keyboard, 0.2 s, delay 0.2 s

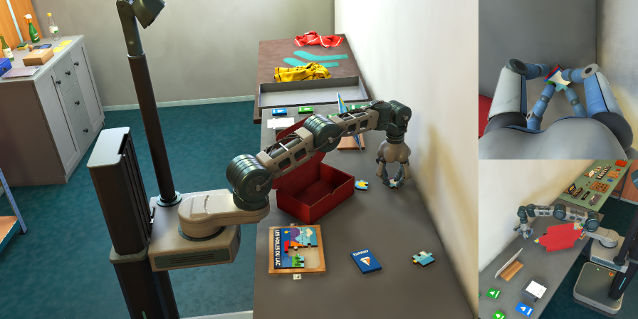R 441 999 1421, 0 100 0, 46 0 -89, 50, tips 0 -35 157, 22 0 157, 0 34 156, -22 0 156. Base. Camera 1022, -6 52 85, 99 11 0

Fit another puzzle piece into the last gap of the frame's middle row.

> a1 r9 s1 x4
